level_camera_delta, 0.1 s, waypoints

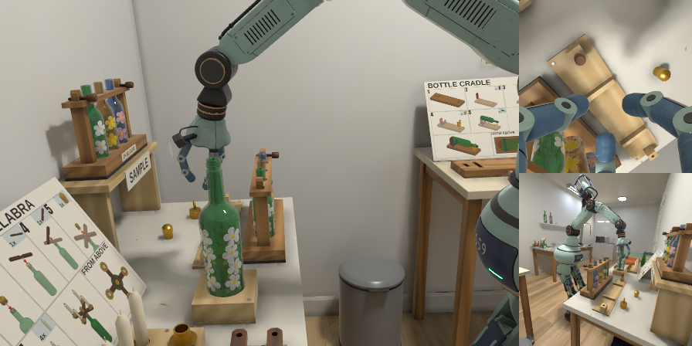R -145 293 898, -23 96 17, -40 -25 88, 33, tips 0 -24 147, 21 12 147, -21 12 147. Base. Camera 507, -2 31 95, 100 6 0

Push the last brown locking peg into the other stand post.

R490605490479514474499t500501500i500500500m501499499 B500500500
